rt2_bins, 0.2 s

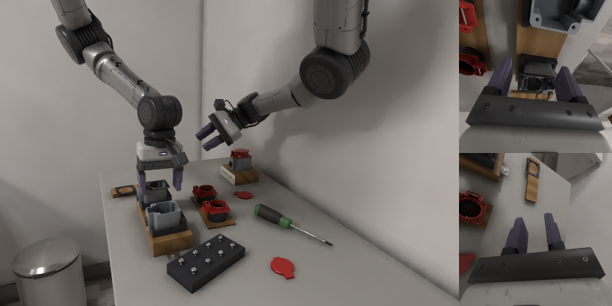R 396 57 150, -41 71 -58, 34 70 62, 30. L 181 74 91, -2 2 -100, -70 71 3, 70. Base. Camera -353 -271 372, 91 30 -30, 33 -94 4

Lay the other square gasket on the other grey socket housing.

0 128 128 128 128 128 128 173 137 137 128 129 130 128 65 128 128 128
